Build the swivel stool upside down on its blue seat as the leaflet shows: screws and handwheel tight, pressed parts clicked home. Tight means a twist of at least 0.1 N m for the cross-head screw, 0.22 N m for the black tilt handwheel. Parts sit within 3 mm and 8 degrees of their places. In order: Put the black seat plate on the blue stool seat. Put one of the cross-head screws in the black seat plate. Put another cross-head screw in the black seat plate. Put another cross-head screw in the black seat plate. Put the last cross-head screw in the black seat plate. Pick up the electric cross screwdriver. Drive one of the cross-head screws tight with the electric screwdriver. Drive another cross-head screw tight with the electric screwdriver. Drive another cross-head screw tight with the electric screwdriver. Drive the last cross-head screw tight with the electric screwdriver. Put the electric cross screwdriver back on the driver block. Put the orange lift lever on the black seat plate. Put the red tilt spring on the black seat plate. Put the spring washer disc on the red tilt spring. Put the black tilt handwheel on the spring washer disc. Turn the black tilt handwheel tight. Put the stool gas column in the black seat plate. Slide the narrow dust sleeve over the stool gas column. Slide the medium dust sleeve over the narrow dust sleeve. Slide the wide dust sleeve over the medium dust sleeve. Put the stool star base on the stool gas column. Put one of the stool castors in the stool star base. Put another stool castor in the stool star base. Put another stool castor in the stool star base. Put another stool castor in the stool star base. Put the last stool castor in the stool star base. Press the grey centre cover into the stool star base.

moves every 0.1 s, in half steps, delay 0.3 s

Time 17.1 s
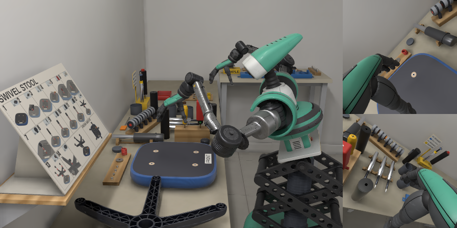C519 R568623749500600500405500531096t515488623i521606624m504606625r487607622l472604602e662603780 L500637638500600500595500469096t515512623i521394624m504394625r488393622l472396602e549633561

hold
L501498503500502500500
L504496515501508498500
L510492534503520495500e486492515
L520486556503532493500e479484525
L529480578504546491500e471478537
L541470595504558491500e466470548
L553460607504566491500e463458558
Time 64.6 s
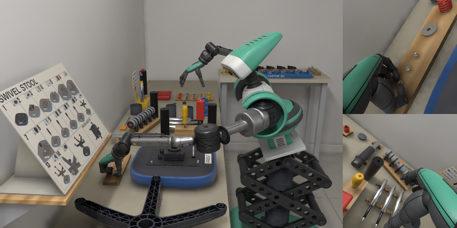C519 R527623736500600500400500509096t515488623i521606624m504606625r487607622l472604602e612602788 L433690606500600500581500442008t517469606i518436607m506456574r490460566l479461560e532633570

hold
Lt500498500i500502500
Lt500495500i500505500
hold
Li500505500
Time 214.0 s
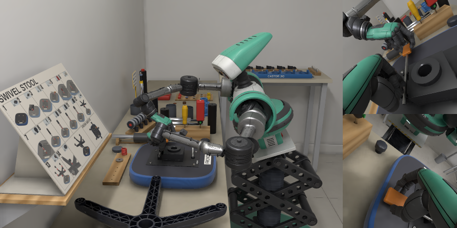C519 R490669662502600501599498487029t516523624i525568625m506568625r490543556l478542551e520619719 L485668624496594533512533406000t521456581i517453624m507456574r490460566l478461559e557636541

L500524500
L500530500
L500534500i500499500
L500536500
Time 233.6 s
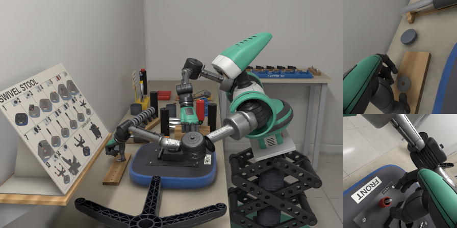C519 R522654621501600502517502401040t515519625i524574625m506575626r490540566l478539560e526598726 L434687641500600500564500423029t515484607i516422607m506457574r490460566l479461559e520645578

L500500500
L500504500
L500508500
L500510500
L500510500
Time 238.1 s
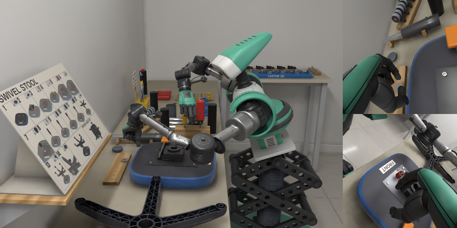C519 R521645659501600502517502401040t515519625i524574625m506575626r490540566l478539560e539601761 L457667638501600503537503407006t518470607i519441608m506457574r490460566l479461560e527641564

Lt500496500
L500498500t500500499i499494499
L490498502500504500500t500507499i498487499
L476500504499510502500t499513500i497482500
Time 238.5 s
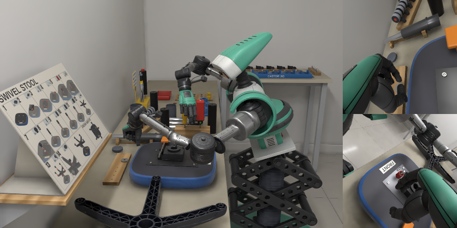C519 R521645659501600502517502401040t515519625i524574625m506575626r490540566l478539560e539601761 L457667638501600503537502407000t517466607i519446608m506457574r490460566l478461560e527641564

L456500508497518501500t499516501i498482500
L441504512496524500500t498513502i498486500
L443520513496524503500t498509500
L454542509496520503500
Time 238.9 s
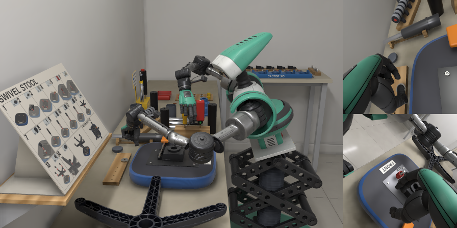C519 R522645659501600502517502401040t515519625i524574625m506575626r490540566l478539560e539601761 L455667639500600503534502406009t517470606i518436608m506457574r490460566l478461560e526641566

L471556504t500502500
L488560501499504502500t501501500
L498550499
L503534499
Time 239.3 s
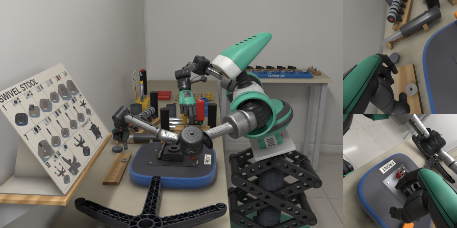C519 R521645659501600502517502401040t515519625i524574625m506575626r490540566l478539560e539601761 L443671641501600500518500402029t515483607i516422608m506457574r490460566l478461560e517640580

L503516499
hold
hold
hold
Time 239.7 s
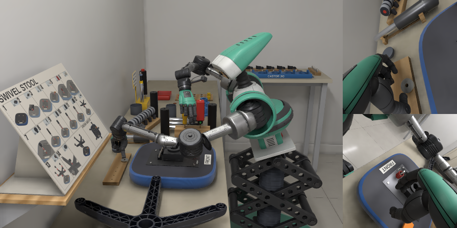C519 R521645659501600502517502401040t515519625i524574625m506575626r490540566l478539560e539601761 L441682641500600500516500401030t516484607i516422608m506457574r490460566l478461560e517644582

hold
L498512504
L496526505498498499500
L498528504
L499522502500500500500
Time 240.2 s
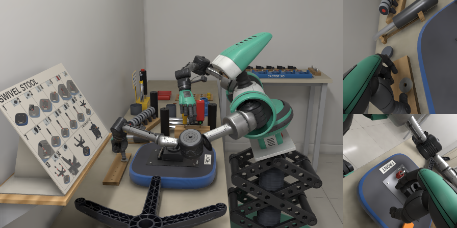C519 R521645659501600502517502401040t515519625i524574625m506575626r490540566l478539560e539601761 L441683641500600500516500401030t516484607i516422608m506457574r490460566l478461560e518644582

L500512500
hold
hold
hold
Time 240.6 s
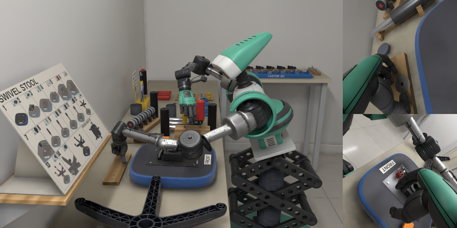C519 R521645659501600502517502401040t515519625i524574625m506575626r490540566l478539560e539601761 L441688642500600500517500401030t516484607i516422608m506457574r490460566l478461560e518646584

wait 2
L502502501
hold
L501502498
L501502498
L500504500
hold
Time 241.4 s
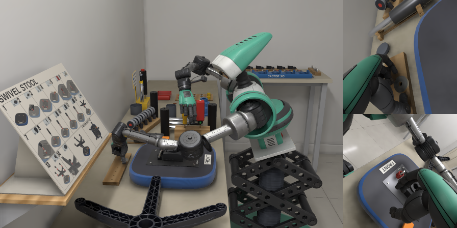C519 R521645659501600502517502401040t515519625i524574625m506575626r490540566l478539560e539601761 L441689642500600500517500401030t516484607i516422608m506457574r490460566l478461560e518647584

L500504500
hold
Lt499499500
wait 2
Lt501495499i501505500
Lt501494499
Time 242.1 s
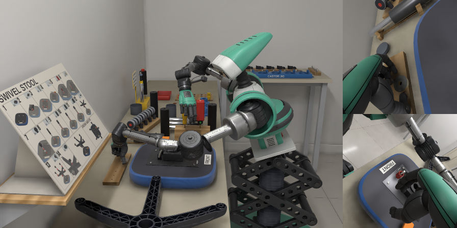C519 R522645659501600502517502401040t515519625i524574625m506575626r490540566l478539560e539601761 L441689641500600500517500401029t516484607i516422607m506457574r490460566l478461560e518647584

hold
Li500505500
hold
Li500504501
Lt500499501i500504501
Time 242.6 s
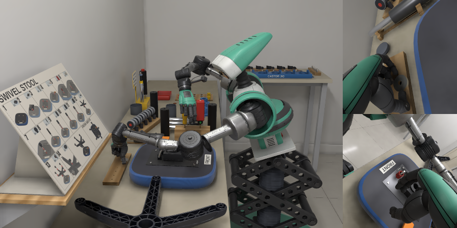C519 R521645659501600502517502401040t515519625i524574625m506575626r490540566l478539560e539601761 L441689642500600500517500401022t516479606i517426607m506457574r490460566l478461560e518647584

L500504500t500502500i500501500
L501504498t500499500i500502499m500500497r500500497l501499498
hold
L501502498t500496499i500504499m500500497r500500497l501500497
Lm500500497r500500497l500500498
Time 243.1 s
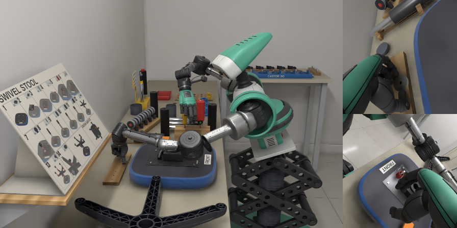C519 R522645659501600502517502401040t515519625i524574625m506575626r490540566l478539560e539601761 L441689642500600500517500401019t516478607i517431607m506457574r490460566l478461560e518647584

Lm500500497r500500497l500500498
Lm500500497r500500497l500500498
hold
Lm500500497r500499497l501499498
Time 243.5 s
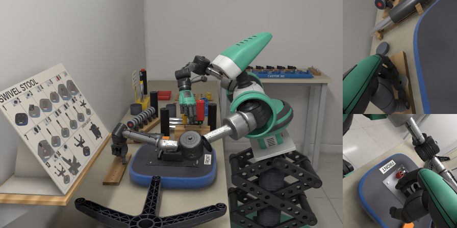C519 R521645659501600502517502401040t515519625i524574625m506575626r490540566l478539560e539601761 L441689641500600500517500401018t516477606i517431607m506457570r490460562l479460556e518647584

hold
L500494500
L500484500m500499498r500499499l500499499
L499472502i500504500m500499499
L501462503t500500499i500502500m500499500r500499500
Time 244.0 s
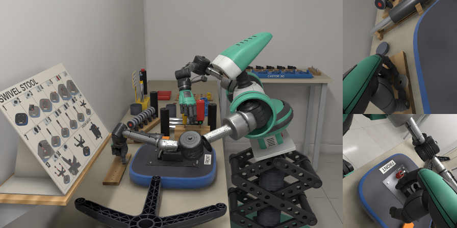C519 R521645659501600502517502401040t515519625i524574625m506575626r490540566l478539560e539601761 L441689641500600500517500401018t517476606i517431607m506457566r490459559l479459553e518647584

L514452498504504502500t500499500i500502500m500500502r500500501l500501501
L535442492510510503500i500502500r500500502
L543448489510512503500t501496501i500504501m500501509r500501508l500502507
L528472493506508501500t501496501i500504501r500501507
